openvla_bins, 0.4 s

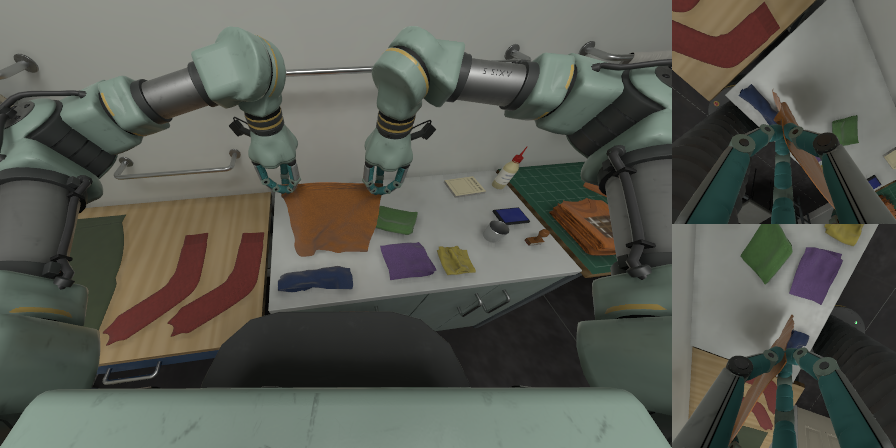R 98 -83 508, 0 53 85, -4 85 -53, 0, tips 0 -8 148, 5 4 147, -5 4 148. L -117 -88 511, 1 54 84, 3 -84 54, 0, tips 0 7 148, 5 -6 148, -7 -5 148. Base. Head 0 52. Camera 1094, 0 -62 -79

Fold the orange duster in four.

125 100 151 144 121 119 35 128 128 128 128 128 128 128 128 128 124 103 147 145 121 119 37 128 128 128 128 128 128 128 128 128 128 128 128 128 128
